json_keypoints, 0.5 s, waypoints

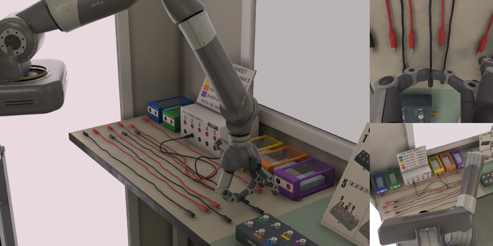R 634 -145 818, 4 2 -100, 90 43 4, 0, tips 0 -14 158, 30 106 171, 0 9 160, -30 106 171. Base. Camera 293 -1493 1590, 13 92 -36, 99 -14 -1
{"arm": {"points": [629.4, -147.2, 937.5, 625.0, -149.5, 817.1, 643.1, -140.9, 818.0], "thumb": [0.0, -13.9, 157.8], "index": [30.3, 105.7, 170.8], "middle": [0.0, 8.7, 159.7], "ring": [-30.3, 105.6, 170.8]}, "base": [0.0, 0.0, 0.000]}

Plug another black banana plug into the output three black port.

{"arm": {"points": [624.0, -133.3, 991.7, 621.1, -134.9, 871.4, 638.2, -124.7, 872.5], "thumb": [0.0, -8.0, 154.8], "index": [30.3, 94.4, 176.6], "middle": [0.0, -1.4, 154.7], "ring": [-30.3, 95.3, 175.7]}, "base": [-0.2, 0.0, 0.000]}
